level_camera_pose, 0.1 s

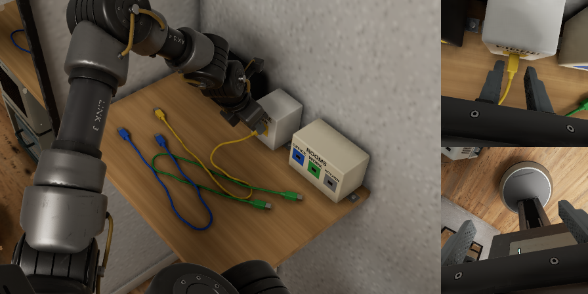R 35 638 212, 0 100 0, 2 0 -100, 110. L 94 923 930, 37 88 29, 61 0 -79, 28. Camera 1002, 1 73 68, 100 -2 0
R509659303500600500502500400110 L523731483537588529561500421028

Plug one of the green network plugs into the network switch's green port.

L522724477544588519541500409028
